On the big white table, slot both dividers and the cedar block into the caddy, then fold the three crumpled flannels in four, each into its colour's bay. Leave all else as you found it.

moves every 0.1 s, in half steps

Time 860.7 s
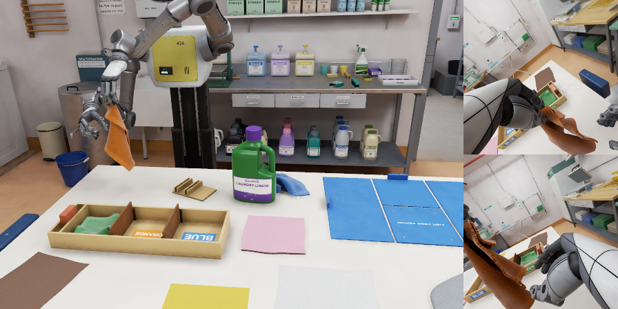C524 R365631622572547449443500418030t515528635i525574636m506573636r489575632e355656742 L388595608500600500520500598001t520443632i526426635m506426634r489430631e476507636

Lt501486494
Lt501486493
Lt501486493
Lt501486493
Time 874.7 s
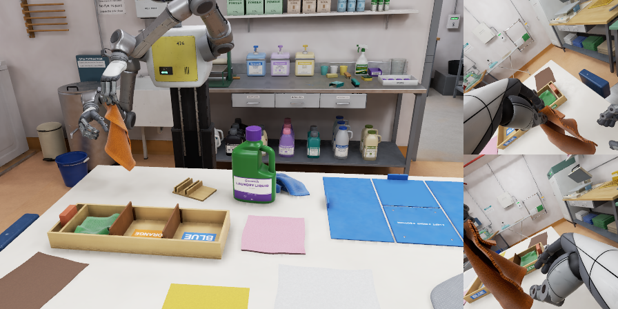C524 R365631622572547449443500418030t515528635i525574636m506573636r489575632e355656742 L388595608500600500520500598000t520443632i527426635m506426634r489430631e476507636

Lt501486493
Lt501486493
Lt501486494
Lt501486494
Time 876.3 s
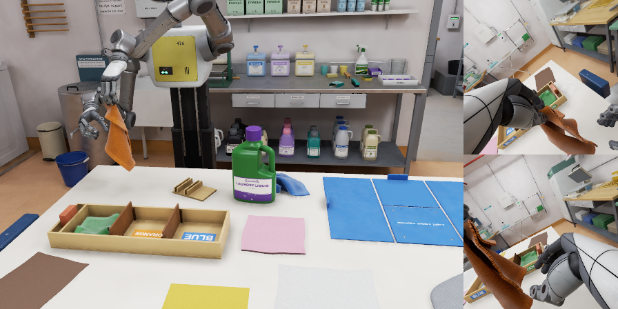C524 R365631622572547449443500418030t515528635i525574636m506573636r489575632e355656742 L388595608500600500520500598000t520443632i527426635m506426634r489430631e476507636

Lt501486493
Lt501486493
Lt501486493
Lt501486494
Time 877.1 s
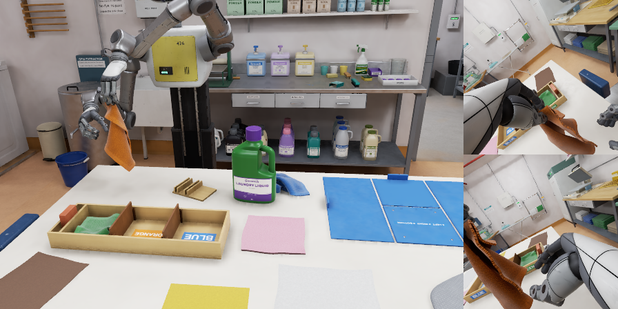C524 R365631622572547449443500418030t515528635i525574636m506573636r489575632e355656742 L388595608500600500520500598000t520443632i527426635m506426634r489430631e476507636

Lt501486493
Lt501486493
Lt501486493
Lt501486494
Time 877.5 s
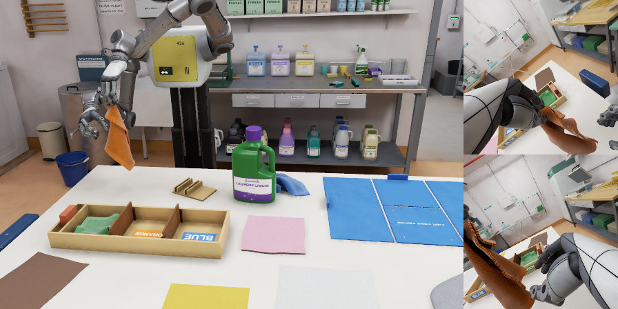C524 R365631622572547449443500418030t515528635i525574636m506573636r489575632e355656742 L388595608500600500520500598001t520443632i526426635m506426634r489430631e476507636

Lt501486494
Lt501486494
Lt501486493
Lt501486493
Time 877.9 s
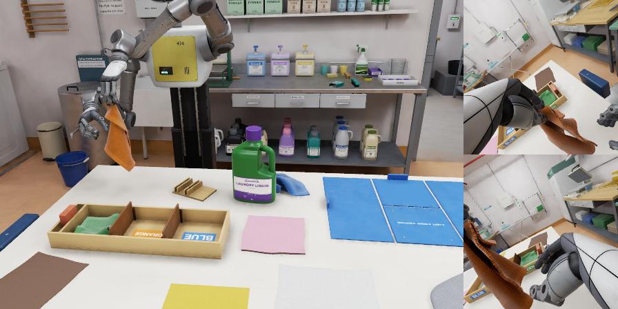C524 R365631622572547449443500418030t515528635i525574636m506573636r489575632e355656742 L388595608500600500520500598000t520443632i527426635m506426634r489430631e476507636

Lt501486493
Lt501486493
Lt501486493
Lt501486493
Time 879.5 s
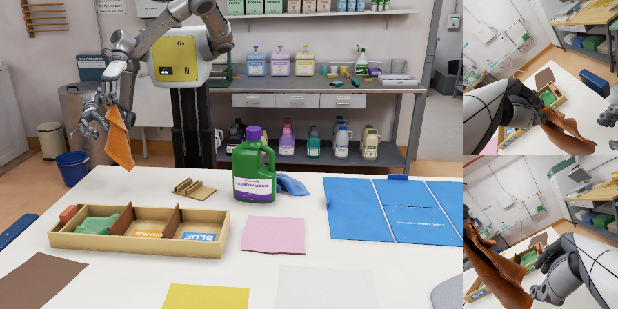C524 R365631622572547449443500418030t515528635i525574636m506573636r489575632e355656742 L388595608500600500520500598000t520443632i527426635m506426634r489430631e476507636

R504498503m500501500 Lt501486493
R511498503500506500500e509502500 Lt501486493
R520498507500512500500e523504506 Lt501486493
R532496512500520500500e549508510 Lt501486493
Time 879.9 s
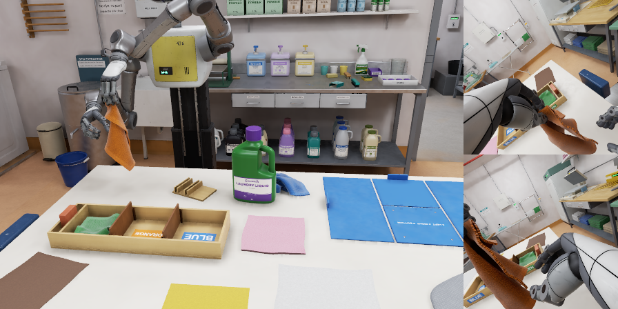C524 R367631622569547445438500421030t515528635i525574636m506574636r489575632e358657743 L388595608500600500520500598000t520443632i526426635m506426634r489430631e476507636

R539494513500526500500e565510511 Lt501486494
R543494509500526500500e566508505 Lt501486494
R540496499500522500500e550504496 Lt501486494
R533498485500514500500e517502484 Lt501486493
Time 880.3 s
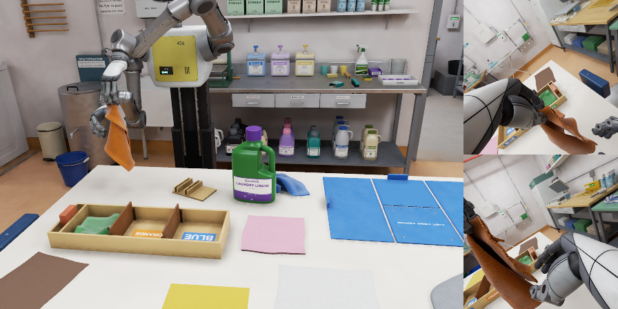C524 R375630622559547434425500433030t515528635i525574636m506574636r489575632e370658744 L389595608500600500520500598000t520443632i527426635m506426634r489430631e476507636

R525498475e488500474 Lt501486493
R517498473e468498470 Lt501486493
R514498475e462498471 Lt501486493
R510498481e465498478 Lt501486493
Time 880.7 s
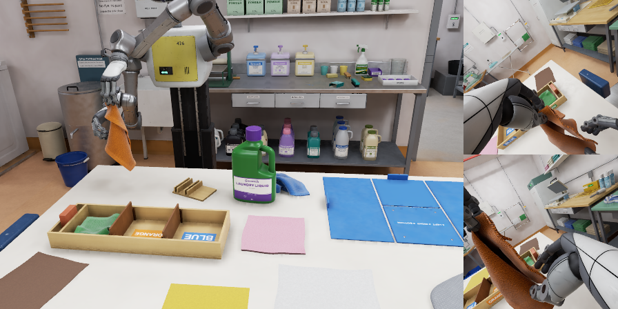C524 R378630616558547434425500434030t515528635i525574636m506574636r489575632e366658739 L388595608500600500520500598000t520443632i526426635m506426634r489430631e476507636

R509498488e475498484 Lt501486493
Re486498491 Lt501486494
L504498503t501486494
Lt501486494
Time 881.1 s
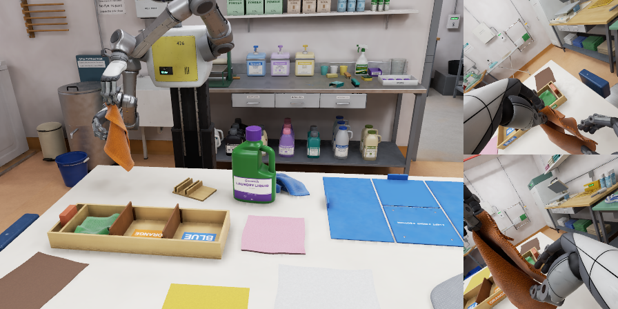C524 R379630615558547434425500434030t515528635i525574636m506574636r489575632e363658738 L389595608500600500520500598000t520443632i527426635m506426634r489430631e476507636

Rt501504500i500496500m500497500r500497500 Lt501486493
Rt501506500i500494500m500495500r500494500e487498498 Lt501486493
Rt501506500i500494500m500495500e480498497 Lt501486493
Rt501505500i500493500m500494500r500494500 Lt501486493
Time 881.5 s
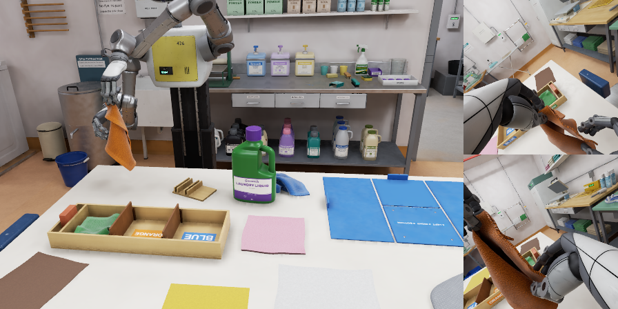C524 R378630615558547434425500434019t516533635i525568636m506570636r489569632e361657738 L389595608500600500520500598000t520443632i527426635m506426634r489430631e476507636

Rt501505500i500494500m500494500r500494500 Lt501486493
Rt501505500i499493500m500494500r500494500 Lt501486494
Rt501505500i499493500m500494500r500494500 Lt501486494
Rt501505500i500493500m500494500r500494500 Lt501486494
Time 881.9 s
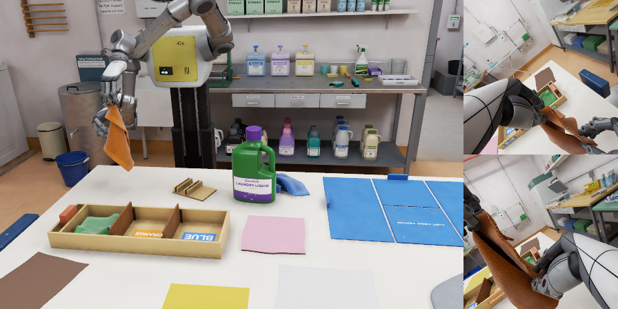C524 R378630615558547434425500434007t517538635i525561636m506563636r489563632e360658738 L389595608500600500520500598000t520443632i527426635m506426634r489430631e476507636

Rt501505500i500493500m500494500r500494500 Lt501486493
Rt501505500i500493499m500494500r500494500 Lt501486493
Rt501506499i500493498m500494499r500494500 Lt501486493
Rt501506499m500493499r500494499 Lt501486493
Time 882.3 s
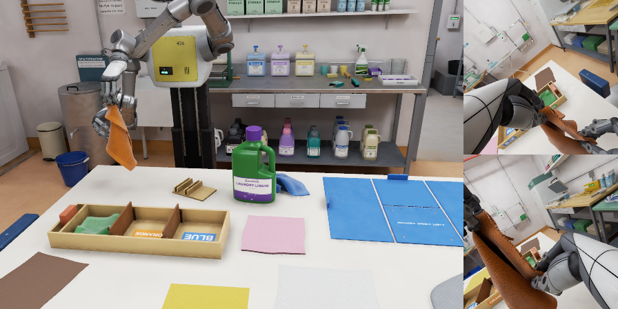C524 R378630615558547434425500434000t517540636i526556636m506557636r489556632e360658738 L389595608500600500520500598000t520443632i527426635m506426634r489430631e476507636

Ri499495498m500498498 Lt501486493
Rt502516495i497491496m500496497 Lt501486493
Rt503524491i495487494m499493496r500499500 Lt501486494
Rt503527489i495484493m499491496 Lt501486494
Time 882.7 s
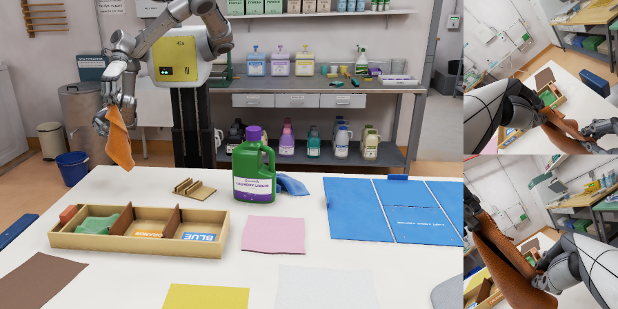C524 R378630615558547434425500434000t517541635i526556636m507556636r489551631e360658738 L389595608500600500520500598001t520443632i526426635m506426634r489430631e476507636

Rt503526490i495484494 Lt501485494
Rt503526490e487498498 Lt501486493
Rt503525490e480496497 Lt501486493
Rt503525490 Lt501486493i497515496m500502499
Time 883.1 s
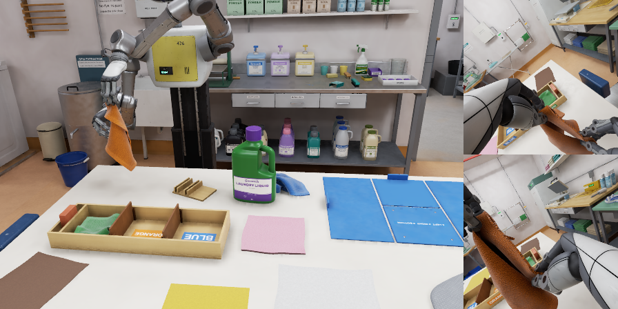C524 R378630615558547434425500434000t517542635i523556636m506554635r489551631e358657738 L389595608500600500520500598000t520443632i527426635m506426634r489430631e476507636

R504500503t503525490i498483493 Lt501486493
R505498504t503525490 Lt501485493
R505498504t503525490 Lt501485493m500501500
Rt503525490 Lt501485493
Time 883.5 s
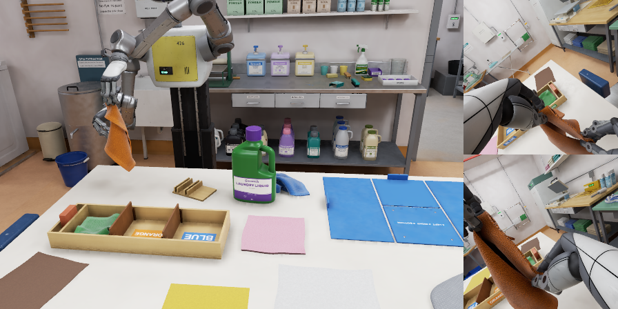C524 R379630616558547434425500434000t517542635i519557636m506553635r489551631e358657738 L389595608500600500520500598000t520443632i526426636m506427634r489430631e476507636

R504500503t503525490 Lt501485493
Rt503525490 Lt501485493
Rt503525490 Lt501485493
R504498503t503525490 Lt501485493
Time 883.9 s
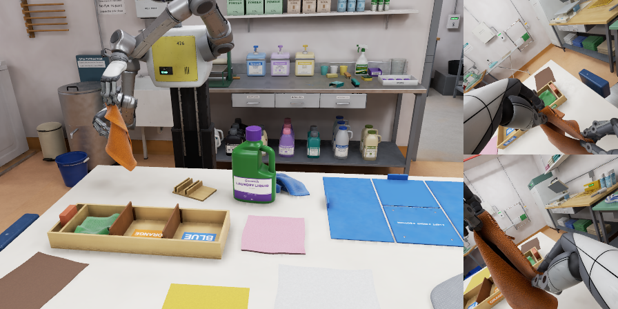C524 R379630616558547434425500434000t517542635i519556636m506553635r489551631e358657738 L389595608500600500520500598000t520443632i526426636m506427634r489430631e476507636

Rt503525490 Lt501485493
Rt503525490 Lt501485493
Rt503525490 Lt501485493
Rt503525490 Lt501485493
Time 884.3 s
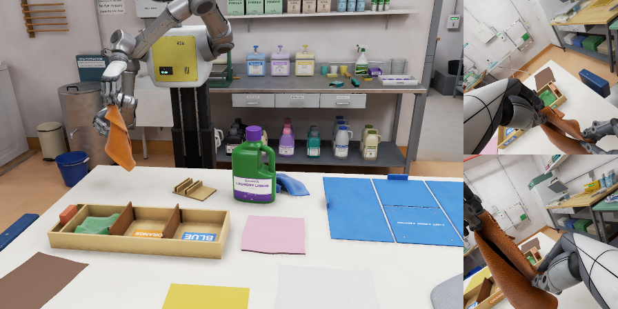C524 R379630616558547434425500434000t517542635i519556636m506553635r489551631e359657738 L389595608500600500520500598000t520443632i526426636m506427634r489430631e476507636

Rt503525490 Lt501485493
Rt503525490 Lt501485493
Rt503525490 Lt501485493
Rt503525490 Lt501485493
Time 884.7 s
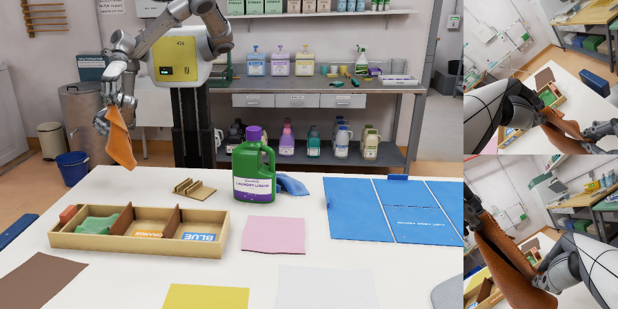C524 R379630616558547434425500434000t517542635i519556636m506553635r489551631e359657738 L389595608500600500520500598000t520443632i526426636m506427634r489430631e476507636

Rt503525490 Lt501485493
Rt503525490 Lt501485493
Rt503525490 Lt501485493
Rt503525490 Lt501485493
Rt503525490 L504498503t501485493
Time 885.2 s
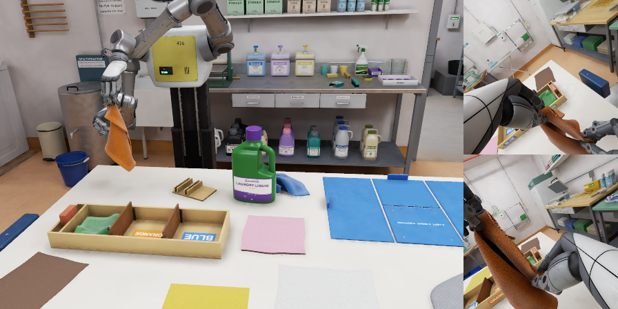C524 R379630616558547434425500434000t517542635i519556636m506553635r489551631e359657738 L389595608500600500520500598000t520443632i526426636m506427634r489430631e476507636

R503492501499498507500t503525490 L508500502498498501500t501485493
R503484501498492517500t503525490 L513504502498496501500t501485493
R502474499496484530500t503525490e435484472 L520510503499494503500t501485493
R500466496494478540500t503525490e409474463 L526518502501492502500t501485493
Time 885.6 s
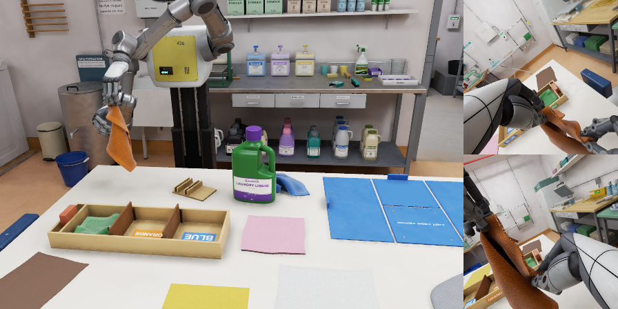C524 R379628616556553436429491430000t517542635i519556636m506553635r489551631e352656735 L390596608499600499518501598000t520443632i526426636m506427634r489430631e477507636

R500458496492472545500t503525490 L530520502500490504500t501485493
R500458496494468548500t503525490 L532518501500490504500t501485493
R502458495496466548500t503525490 L535520502499488507500t501485493
R503456494498464547500t503525490 L535520502500488509500t501485493
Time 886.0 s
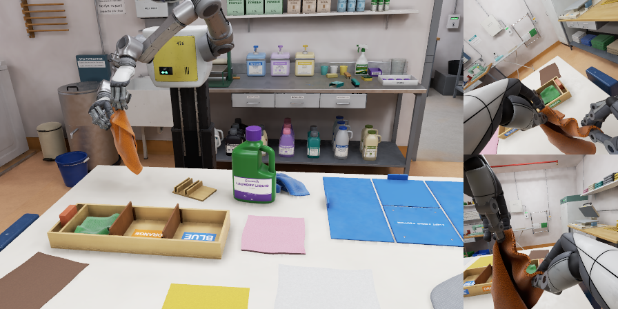C524 R378620614549568445453468418000t517542635i518557636m506553635r489551631e331646725 L396601608496600499510501599000t520443632i526426636m506427634r489430631e482510634

R506454494497462545500t503525490 L533520503499488512500t501485493
R508454493499460544500t503525490 L530522504499490512500t501485493
R510456493500460543500t503525490 L527524504499490514500t501485493e529524487
R512454493501458540500t503525490 L525524505500490516500t501485493
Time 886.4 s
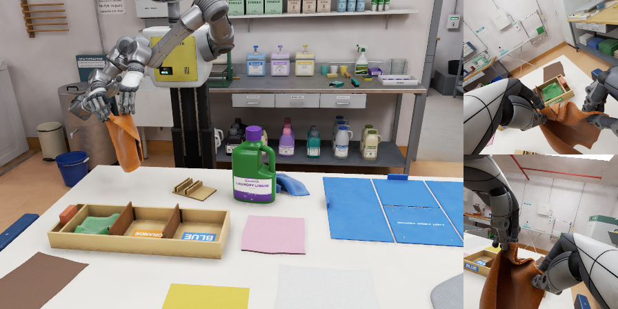C524 R379612613538582456489457410000t517542635i518557636m506553635r489551631e311628712 L401606608487599498503502600000t520443632i527426636m506427634r489430631e488514631

R515456494504456537500t503526490 L522522504501488518500t501485493
R519456492506454536500t503526490 L521520505500488521500t501485493
R520456491507452535500t503526490 L519520506501490522500t501485493
R523458492509452534500t503526490 L518520504502490524500t501486493
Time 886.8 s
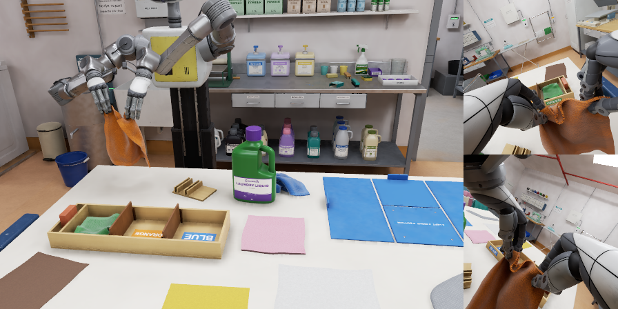C524 R381604611526592470529463412000t517542635i518557636m506553635r489551631e298604700 L405610608474596497494502600000t520443632i527426636m506427634r489430631e496521628

R525460491510450531500t503526489 L517520502500490525500t501486493
R525460491512450530500t503526489 L515518503499492528500t501486493
R525462491514450526500t503526489 L514518506498494530500t501486493
R525462491516450525500t503526490 L516518505498496530500t501485494e570598487
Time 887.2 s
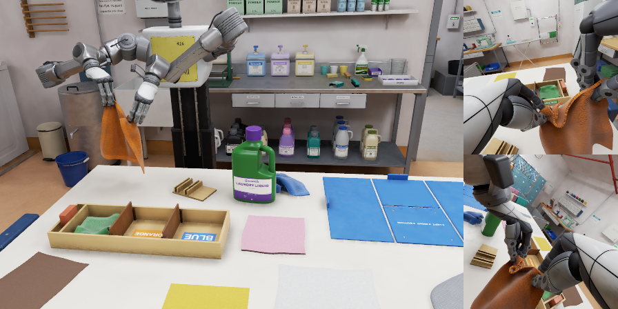C524 R385597610513598485564480426000t517542635i518556636m506553635r489551631e296581687 L406614609456590494488501599000t520443632i527426636m506427634r489430631e506533625

R525462491517450523500t503526490 L518520504498498530500t501486494e576618493
R523464492517454518500t503526490 L517520502498498530500t501486493e569616501
R517470498514464513500t503526490 L515516503497500524500t501486493e557596508
R512478501509476509500t503526490 L511510503498500517500t501486493e541566508
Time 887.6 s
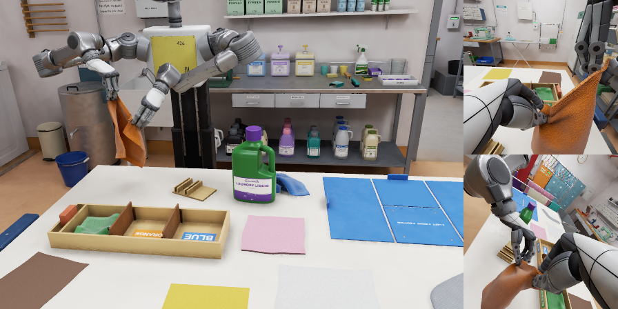C524 R389591608502600498586497449000t517542635i518557636m506553635r489551631e301569675 L409617609439579493487500599000t520443632i526426636m506427634r489430631e519554625

R504488503t503525490 Lt501485493e521538505
R501492502501496502500t503525490 L500500504499500503500t501485493
Rt503525490 Lt501485493
Rt503525490 Lt501485493
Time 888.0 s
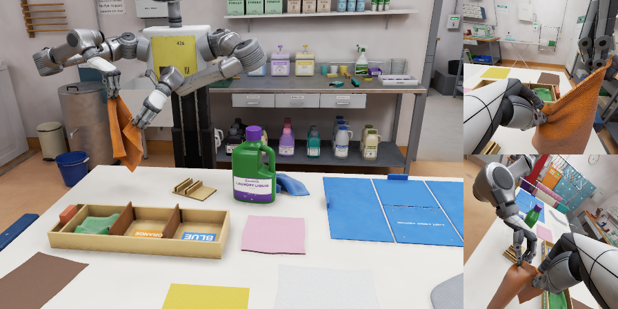C524 R389590608500600500589500454000t517542635i518557636m506553635r489551631e303567672 L409618609436577492487500599000t520443632i526426636m506427634r489430631e522559625

R501496502t503525490 Lt501485493
Rt503525490 L503500501t501485493
Rt503525490 Lt501485493
Rt503525490 Lt501485493
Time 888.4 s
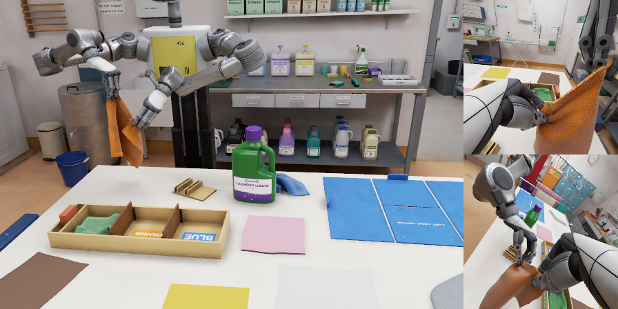C524 R389590608500600500589500454000t517542635i518557636m506553635r489551631e303567672 L409618609436577492487500599000t520443632i526426636m506427634r489430631e522559625

Rt503525490 Lt501485493
Rt503525490 Lt501485493
Rt503525490 Lt500490496i498513497r500499500
Rt503525490 Lt497508500i498506498m500498500r500496500e503512501
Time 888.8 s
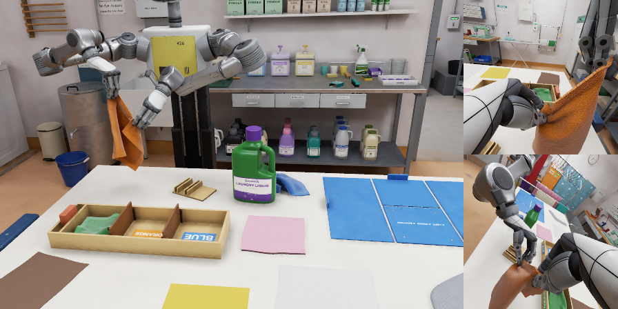C524 R389590608500600500589500454000t517542635i518557636m506553635r489551631e303567672 L409618609437577492487500599000t520443632i526426636m506427634r489430631e522559625

Rt503525490 Lt496523502i499498499m500495501r500492500
Rt503525490 Lt494534501i499495499m500494501r500491500
Rt503525490 L501498502498500501500t495532500i500492501
Rt503525490 Lt497517500i500496501
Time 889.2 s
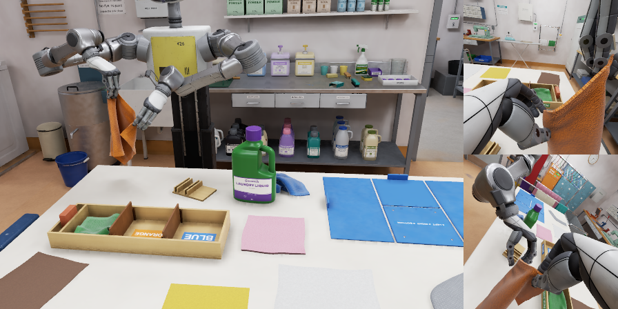C524 R389590608500600500589500454000t517542635i518557636m506553635r489551631e303567672 L409618609437577492487500599036t515473634i525422635m506421635r489421631e522561625

Rt503525490 Lt499505500
Rt503525490
Rt503525490
Rt503525490 L504496503e504514503
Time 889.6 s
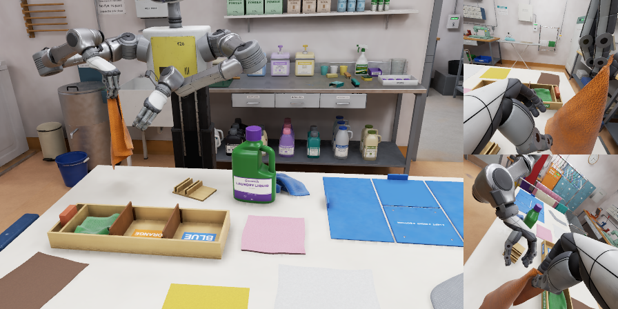C524 R389590608500600500589500454000t517542635i518557636m506553635r489551631e303567672 L409618609436577492487500599042t514478634i525421636m506421635r489420631e522561625

Rt503525490 Le506522503
Rt503525490 L504496503e509526504
Rt503525490 L504498503e506524503
Rt503525490 L504494503e506516503
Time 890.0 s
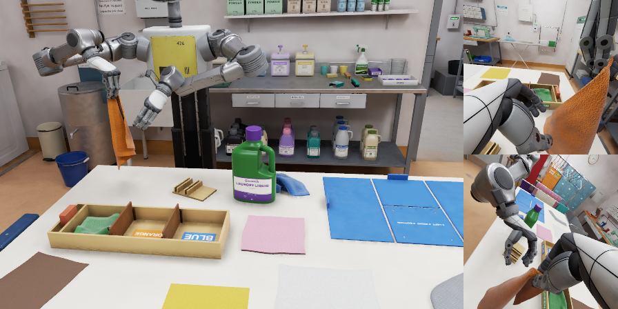C524 R389590608500600500589500454000t517542635i518557636m506553635r489551631e303567672 L409618609436577492487500599041t514478634i525421636m506421635r489420631e524565626

Rt503525490 L509494504499498503500e512514505
Rt503525490 L518490504498498505500e521512509
R502500504500496500500t503525490 L533488507499496510500e539520518
R504498503500492500500t503525490 L550486509497492515500e562542530
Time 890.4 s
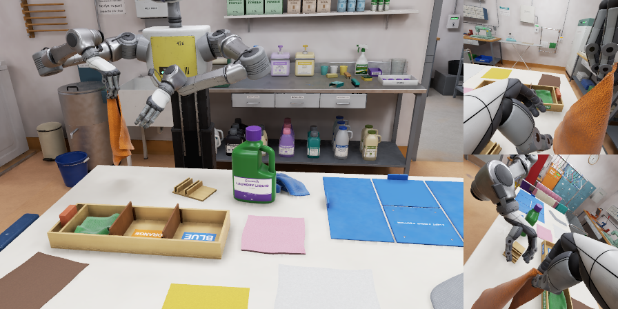C524 R389590608500600500589500454000t517542635i518557636m506553635r489551631e303567672 L413616609434574490486500599041t514478634i525421636m506421635r489420631e529568628

R504498503500486500500t503525490 L565496515495490521500t501496500i500505500m500503501r500503500e577580550
R504496503500478500500t503525490 L574514519494488523500t501495500m500504501r500505500e588612571
R504496503500468500500t503525490 L579538528494486526500t500499500i500502500m501500500e588640596
R502498504500460500500t503525490 L579560537493484529500t501493499i500504499m500502499e584660627
